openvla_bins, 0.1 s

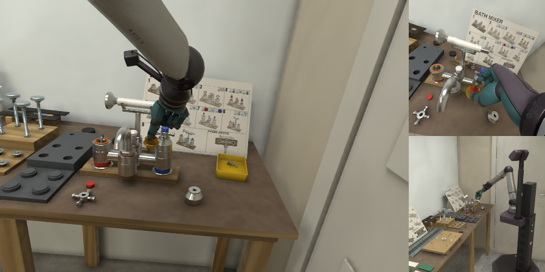R -129 -7 622, -46 79 40, 15 -38 91, 7, tips 15 31 124, 16 60 125, 6 45 63, -10 43 56, -22 42 51. Base. Camera 407, 12 -92 -36

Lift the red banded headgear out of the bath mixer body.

131 146 132 129 123 127 0 128 128 128 128 128 128 128 128 128 128 128 128 128 128 128 128 128 128
